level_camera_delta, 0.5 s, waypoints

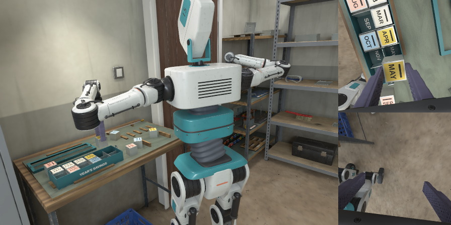R 361 347 1387, 0 100 0, 93 0 37, 128. L -368 425 1030, 1 100 0, -63 0 78, 46. Base. Camera 566, -2 29 96, 100 6 0

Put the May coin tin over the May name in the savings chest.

R500500500 L488516486500487501491 B500500500
